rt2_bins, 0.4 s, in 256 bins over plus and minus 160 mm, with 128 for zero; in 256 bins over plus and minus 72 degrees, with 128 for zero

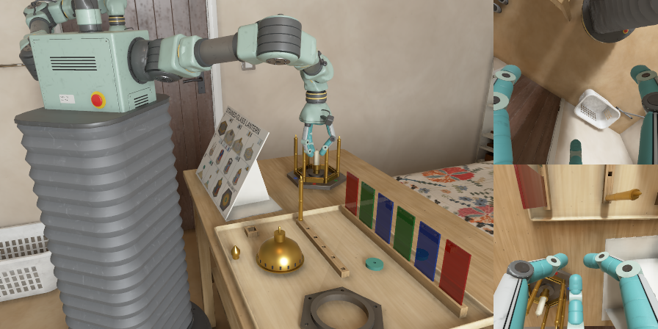R 194 -607 980, 0 0 -100, -7 100 0, 24, tips 0 -20 147, 17 10 146, -18 10 146. L 409 188 1204, 0 0 -100, -98 -22 0, 142, tips 0 82 147, 71 -41 147, -71 -41 147. Base. Camera -936 -790 1371, 88 31 -35, 32 -95 -4

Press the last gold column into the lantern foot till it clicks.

0 62 139 121 128 128 128 211 128 128 128 128 128 128 128 128 128 128 128 128 128 128 128 0 128 128 128 128 128 128 128 128 128 128 128 128
